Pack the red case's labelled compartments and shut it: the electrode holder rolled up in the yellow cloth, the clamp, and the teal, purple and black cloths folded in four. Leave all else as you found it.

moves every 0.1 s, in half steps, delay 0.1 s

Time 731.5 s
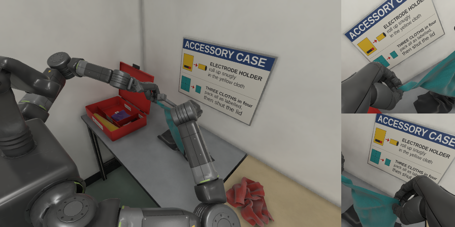C534 R519605403490587548557465575000t516543622i521556624m504555624r487553622l472555609e532614299 L484605434532593517433534434000t514454621i521444625m504447624r488450621l472448609e377567437

R500476496490506487500 L506520491481508488500e490524511
R500474496490506483500 L509522492479508485500e488532514
R500472496489508481500 L511522491479510485500e484536516
R500474496487508482500 L510526489477510486500e486538515
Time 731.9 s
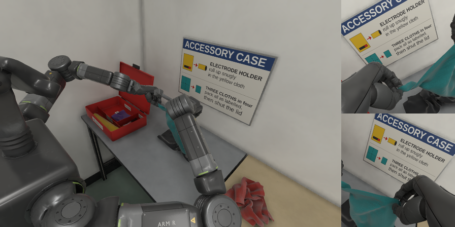C534 R520600402502591542556465575000t516543622i521556624m504555624r487553622l472555609e532608304 L487610431541591502432531433000t514454621i521445625m504446624r488450621l472448609e374573440

R501474495488508484500 L510526489476510484500
R500478496490508483500 L512526488476510484500
R500480496489508481500 L513526487477510486500
R499484498487508482500 L515528486477510486500
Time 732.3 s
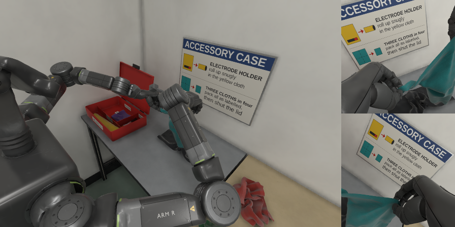C534 R521596401514593534557464574000t516543622i521556624m504555624r487553622l472555609e532603307 L489615429549586486431528434000t514454621i521445625m504446624r488450621l472448609e372580443

R499486498488510484500 L518530484477510486500
R497488499490508483500 L522532482477510486500
R497490499489508481500 L526534477476508484500
R496490498487508482500 L528536474476508487500
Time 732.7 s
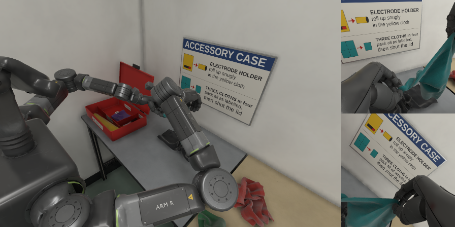C534 R521594401527593525557464574000t516543622i521556624m504555624r487553622l472555609e530597312 L494621425555577468428524435000t514454621i521445625m504446624r488450621l472448609e373589444

R496490498488508484500 L528538474476508487500e524546502
R497492499490508483500 L528536474476508487500
R499494498491508485500 L527534475478508487500
R499494498493506488500 L521526480483506491500
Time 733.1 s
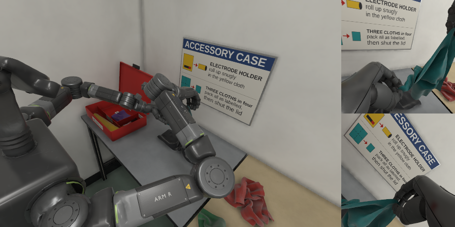C534 R522592401541590514556463574000t516543622i521556624m504555624r487553622l472555609e528592317 L501630419560563450426519435000t514454621i521445625m504446624r488450621l472448609e378601445

R499492498495504491500 L515520486489504493500
R496496498497502495500 L508508490t503495498i500507498m501500500r500497500l500497500
R496496498 Lt502506502i500499500m500495501r500492500l499494500
Lt501513503i500494500m500492501r500489500l502493500
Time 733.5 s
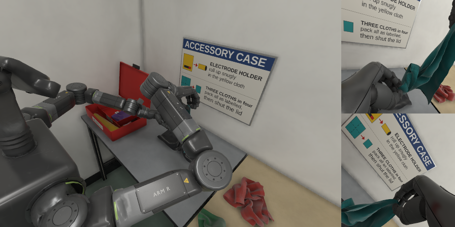C534 R522592400546588510556462573000t516543622i521556624m504555624r487553622l472555609e527591319 L504633416561557445425517436000t514454621i521445625m504446624r488449621l472447609e380606445

Lt502514503i500493500m500493501r500491500l501493500
Lm500496501l500493500
Ll499495500
Lt500501500
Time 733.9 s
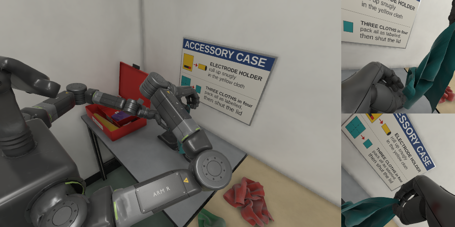C534 R522591400546588510556462573000t516543622i521556624m504555624r487553622l472555609e527590319 L504633416561557445425517436015t515468624i521438625m504438625r488438621l472437609e380606445

Lt500502500i500498500m500498500r500498500l500497500
Lt500507500i500493500m500493500r500492500l500492500
Lr500493500
R499498498
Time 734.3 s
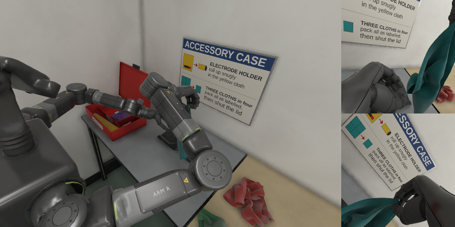C534 R522591400546588510556462573000t516543622i521556624m504555624r487553622l472555609e527590319 L504633416561557445425517436020t515471624i521436625m504435626r488435621l472433609e380606445

hold
hold
L497498499t500502500i500498500m500498500r500498500l500498500
L493492504t500506500i500494500m500494500r500494500l500494500
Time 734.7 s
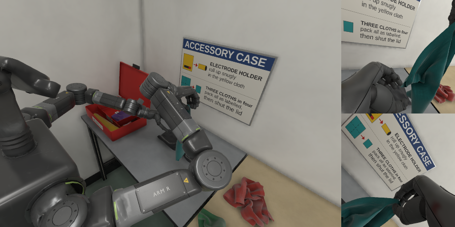C534 R522592400546588510556462573000t516543622i521556624m504555624r487553622l472555609e527591319 L504633416561557445425517436030t515476624i521431625m504431626r488430621l472428609e380606445

L487486510i500494500
L478478518
L471474522
L467468527
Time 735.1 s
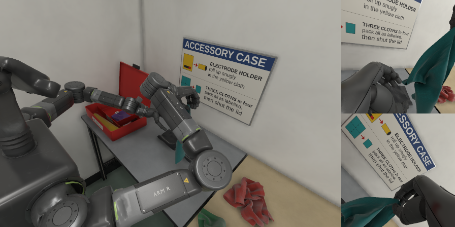C534 R522592400546588510556462573000t516543622i521556624m504555624r487553622l472555609e527591319 L501630419561557445425518436041t515481624i521425625m504425626r487425621l472422609e375601445

L465464528e467440499
L465466528e467438496
L469470526
L475476520
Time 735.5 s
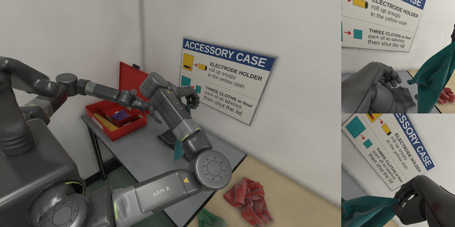C534 R522592400546588510556462573000t516543622i521556624m504555624r487553622l472555609e527591319 L494624426561557445425517436041t515481624i521425625m504425626r487424621l472422609e368590445

L482482513
L491490505
hold
hold
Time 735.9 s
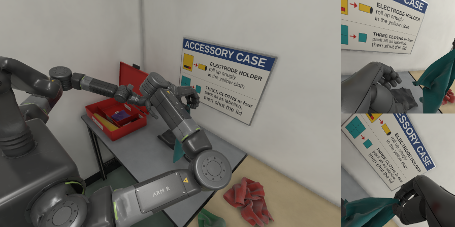C534 R522591400546588510556462573000t516543622i521556624m504555624r487553622l472555609e527591319 L491621428561557445425517436041t515481624i521425625m504425626r487424621l472422609e366585444

hold
hold
hold
hold
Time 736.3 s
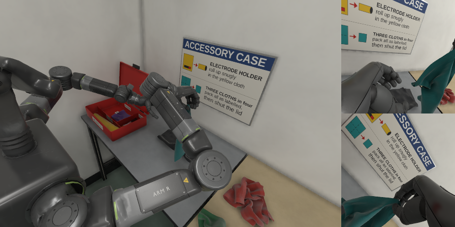C534 R522592400546588510556462574000t516543622i521556624m504555624r487553622l472555609e527591319 L491621428561557445425517436041t515481624i521425625m504425626r487424621l472422609e366585444

L500498496
hold
hold
L498498497
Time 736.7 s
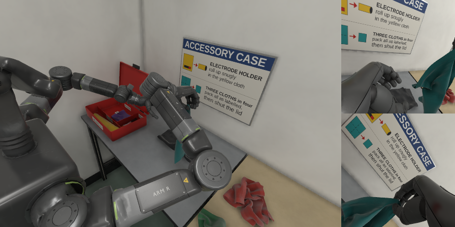C534 R522592400546588510556462574000t516543622i521556624m504555624r487553622l472555609e527591319 L491621428561557445425517436041t515481624i521425625m504425626r487424621l472422609e367585444

hold
hold
hold
hold
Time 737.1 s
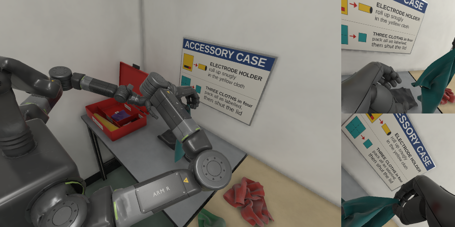C534 R522591400546588510556462574000t516543622i521556624m504555624r487553622l472555609e527591319 L491621428561557445425517436041t515481624i521425625m504425626r487424621l472422609e366585444

hold
hold
hold
hold
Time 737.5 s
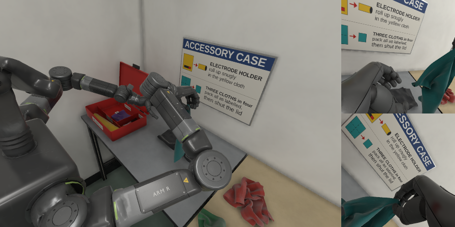C534 R522591400546588510556462573000t516543622i521556624m504555624r487553622l472555609e527591319 L491621428561557445425517436041t515481624i521425625m504425626r487424621l472422609e366585444

hold
hold
hold
hold
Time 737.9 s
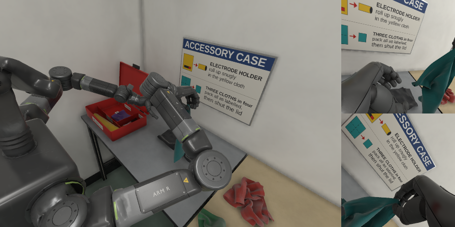C534 R522592400546588510556462573000t516543622i521556624m504555624r487553622l472555609e527591319 L491621428561557445425517436041t515481624i521425625m504425626r487424621l472422609e366585444

hold
hold
hold
hold
hold
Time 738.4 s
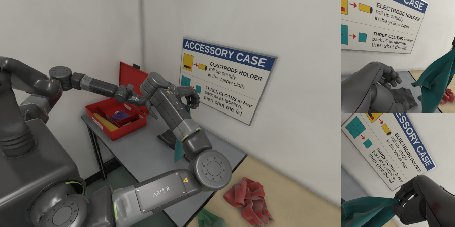C534 R522591400546588510556462574000t516543622i521556624m504555624r487553622l472555609e527591319 L491621428561557445425517436041t515481624i521425625m504425626r487424621l472422609e366585444

hold
hold
hold
L511500498498502501500i500501500l500501500e510522505
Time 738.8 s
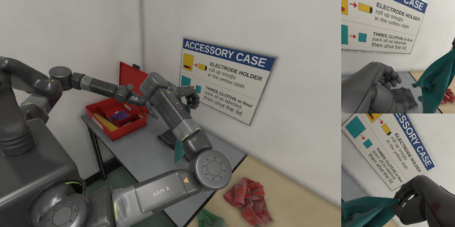C534 R522591400546588510556462573000t516543622i521556624m504555624r487553622l472555609e527591319 L491621428561557445425517436041t515481624i521425625m504425626r487424621l472422609e366585444

L519504500494506501500t500499500i500502500m500502500r500502500l500502500e517552509
L529508499490512503500e531570509
L538510501489518504500t500497500i500502500m500503500r500502500l501502500e545574505
L544510499489520504500t500496500m500501500
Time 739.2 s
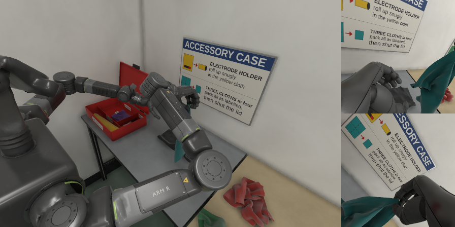C534 R522592400546588510556462573000t516543622i521556624m504555624r487553622l472555609e527591319 L495622428556555439421513439039t515480624i521427625m504427626r488426621l472424609e372598446

R501496497500500500500 L546506498488520503500t500491499i500504500m500502499r500502500l500502500
L546508498489518504500t500499500i500501500r500502500l500502500
R498498497 L544510499489518504500t500495499i500503499m500503499r500503500l500503500
L543510498489518504500t500501500i500501500m500501500
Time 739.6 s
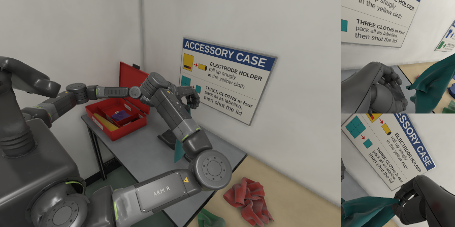C534 R522592400546588510556462574000t516543622i521556624m504555624r487553622l472555609e527591319 L505624428545551427413505450031t515475624i521429625m504429625r488428621l472426609e386608444

L541512494488518503500t500497500i500502500
L534512487492512502500t500493499i500504500m500501500
L524514478t501487497i500507499m500502500
L515510475500500500500t500504501i500499501m500500501
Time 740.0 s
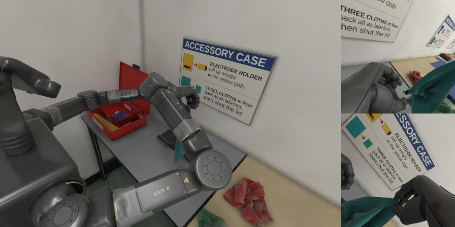C534 R522592400546588510556462574000t516543622i521556624m504555624r487553622l472555609e527591319 L512627427536547419408500460026t515472624i521432625m504430625r488430621l473428609e396613440

L506508480
L502504487t499510502i500496501
hold
hold
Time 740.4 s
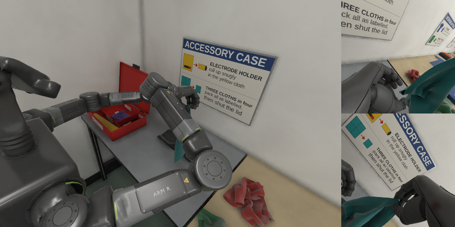C534 R522592400546588510556462574000t516543622i521556624m504555624r487553622l472555609e527590319 L514629423535547419408500460030t515475625i521431626m504430626r488430621l473428609e398614439

hold
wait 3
L498498501
hold
hold
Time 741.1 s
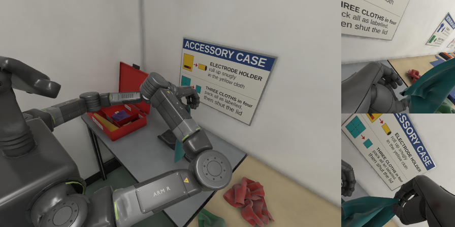C534 R522592400546588510556462574000t516543622i521556624m504555624r487553622l472555609e527591319 L514629423536547419409500460030t515476625i521431626m504430626r488430621l473428609e398614439

hold
L502502492
L506506487t500499500i500501500m500502500r500501500l500501500
L509510483
L509508483t500496500i500503500m500503500r500502500l500503500
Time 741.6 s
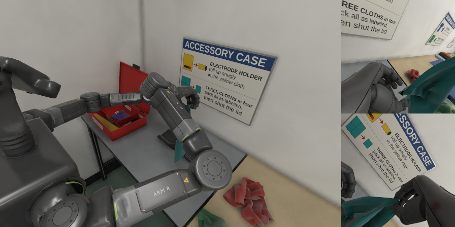C534 R522592400546588510556462574000t516543622i521556624m504555624r487553622l472555609e527591319 L516631422535547419408500460029t515475625i521432626m504431626r488431621l473429609e399615439

L508506486t500496499i500503499m500501499r500503500l500503500
L504502491t501490498i500506499m500503499e508496498
L501500495t500499500i500501500m500501500
hold
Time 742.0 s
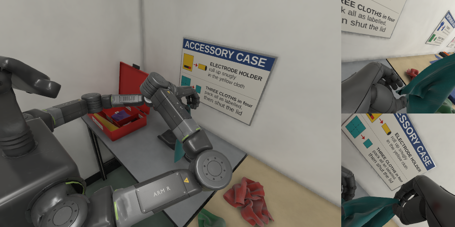C534 R522592400546588510556462574000t516543622i521556624m504555624r487553622l472555609e527590319 L517632420535547419408500460019t516469623i521436625m504434625r488433621l472431609e400615438

hold
Lt500499500i500502500m500503500r500502500l500503500
L497498499t500497499m500501499r500504500l500504500
Lt501488497i500507498m500503499l500503500
Lt499500500i500501500m500501500r500502500
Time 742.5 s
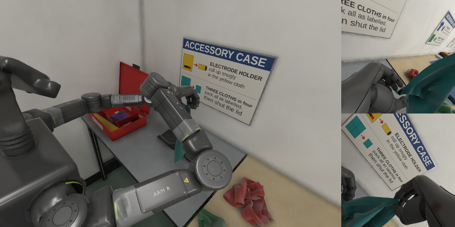C534 R522592400546588510556462574000t516543622i521556624m504555624r487553622l472555609e527590319 L517632420535547419408500460018t515469624i521437625m504436625r488436621l472434609e400614438

Lt500494499i500504499m500503500
Lt499504502i500498501m500501501
Lt500499500i500501500m500501500r500503500l500504500
Lt501490497i500506499m500503499
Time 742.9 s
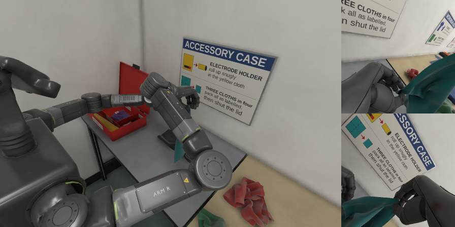C534 R522592400546588510556462574000t516543622i521556624m504555624r487553622l472555609e527590319 L517632420535547419408500460012t515466624i521440625m504438625r488437621l472435609e400614438

Lt500501500i500500501m500501500
Lt501494498i500503499m500502499r500504500l500504500
Lt501488495i499506497m500504498r500504500
Lt502482493i499509496m500506498
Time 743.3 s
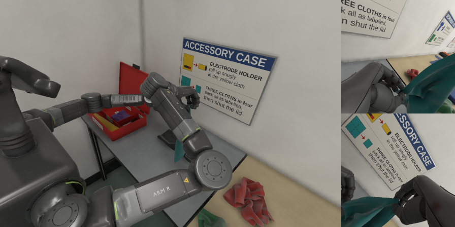C534 R522592400546588510556462574000t516543622i521556624m504555624r487553622l472555609e527590319 L517632420535547419408500460004t516461622i521443624m504440624r488442621l472440609e400614438

Lt501487495m500504499
Lr500501500
Lt502486494i500510497m500503499r500501500l500501500
Lt502484493i500512496m500504499r500502500l500502500
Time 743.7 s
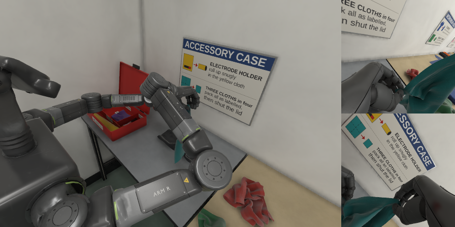C534 R522592400546588510556462574000t516543622i521556624m504555624r487553622l472555609e527590319 L517632420535547419408500460000t516455621i521443625m504444623r488445621l472443609e400614438

Lt502483493
Lt502483492i499513495m501504499r500502500l500502500
Lt502483492i499514495m501505498
Lt502482491r500502500l500502500
Lm500505498
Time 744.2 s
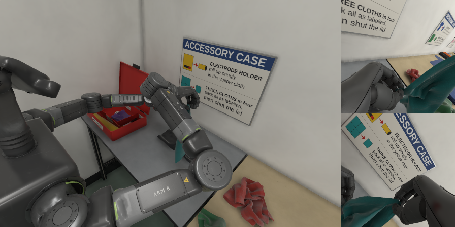C534 R522592400546588510556462574000t516543622i521556624m504555624r487553622l472555609e527590319 L517632420535547419408500460000t516454621i522443625m505445624r488447621l472445609e400614438

Lt503483492i498514494
hold
hold
Li499514494m500506498
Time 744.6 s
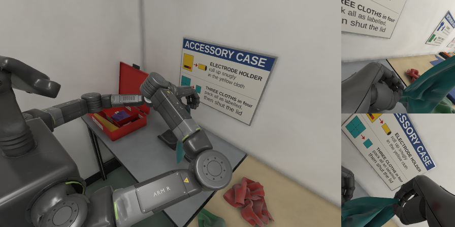C534 R522592400546588510556462574000t516543622i521556624m504555624r487553622l472555609e527590319 L517632420535547419408500460000t514453621i521443625m504445624r488448621l472446609e400614438

Rt501515494i499490497m500497499 Lt504482491i499515494
R499498498501498502500t502520490i499487495m500495498 L489494502504498500500t505481491i499516494
R499500498503498505500t502521490i499486495 L483488506510494501500t505481490m501506497r500501500l500501500
R498500497506496510500t503521490i499484494m501495498r500499500l500499500 L471480510516492500500t505480490i500517493
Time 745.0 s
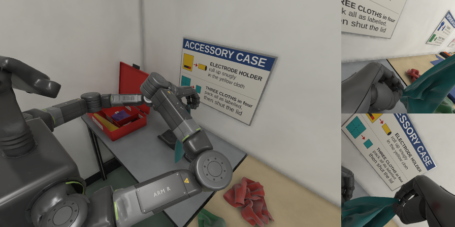C534 R522592400545589511556463574000t516546621i521557625m504554624r487553622l472555609e528591318 L515631420537549421409501458000t513453621i520443625m504445624r488448621l472446609e397613439

R496502498509494511500m501495498 L463476513521490499500m501507497
R499504498510494513500l501498500 L459474518524488502500r500501500
R499504498508494514500t502520490i499482493m500494498r500499500 L459472518524486502500l501501500
R499504498509492515500e508514479 L456472517526486501500e455424511
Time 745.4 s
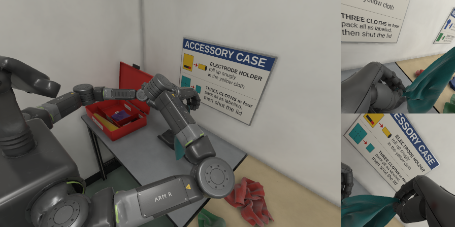C534 R522593401537591517557463574000t516546621i521558625m504554624r487552622l472554609e529594316 L509628424542560432412506452000t514452621i522445625m505445624r488449621l472447609e390605443

R499506498511492514500r500499500l500499500 L456472517526486501500
R501506497511492514500t502521490i496483493m501495498r500498500 L458470516526486501500
R501508497511492514500l500499500 L461470512525486503500
R499512498509494515500t503521489 L463470508524484504500
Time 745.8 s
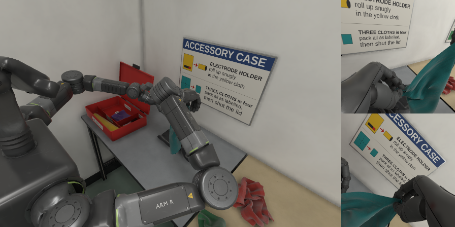C534 R521595401525593527556464574000t515548621i521557626m504553624r487550622l473553609e531598311 L500622429548572451418517445000t514452621i522445625m505445624r488449621l473448609e378585443

R499516498509494515500i498481492m500494497l500499500 L465468505524484504500
R499520498509494515500i499481492 L467468504525484506500
R499522498511492514500 L471466501525484506500
R499526498511492514500 L471466501525482506500
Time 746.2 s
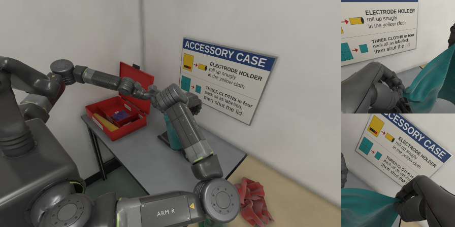C534 R521599401513593534557465575000t515548621i520558626m503553624r487550622l472552609e532604306 L493616430550581470424524439000t514452621i522445625m505445624r488449621l473448609e373574441

R499528498509494515500 L471466501524482504500e484468489
R499530498508494514500 L472468500522484505500
R498526501509494511500 L474470499519486505500
R500522500508496509500 L480476498516490504500
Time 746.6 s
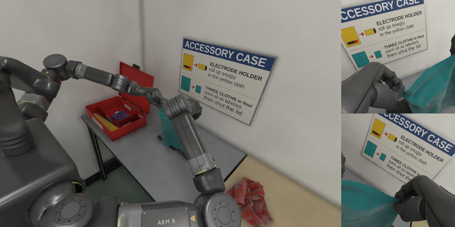C534 R520605402502591541556465575000t515548621i521557626m503553624r487550622l472552609e532611301 L488610432550586489431531435000t514452621i522445625m505445624r488449621l473448609e370568439

R499516498505498509500 L486482499513492502500
R497508499503498505500 L491490501
R497500499 L495496499501498502500
L497498499
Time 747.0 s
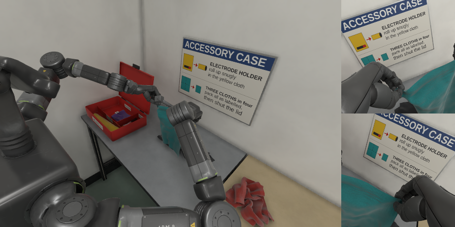C534 R520608402498590543557466575000t515548621i521557626m503553624r487550622l472552609e532613299 L486608432549587496433534434000t514452621i522445625m505445624r488449621l473448609e369567438

hold
hold
hold
hold
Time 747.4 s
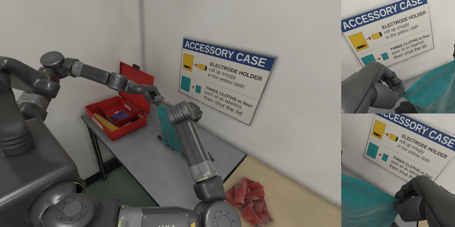C534 R520608402498590543557466575000t515548621i521557626m503553624r487550622l472552609e532613299 L486608432549587495433534434000t514452621i522445625m505445624r488449621l473448609e369566438

R499498498 L497498499
R501498497 L496498500
R501498495 L494498501
R503498493 L492498502
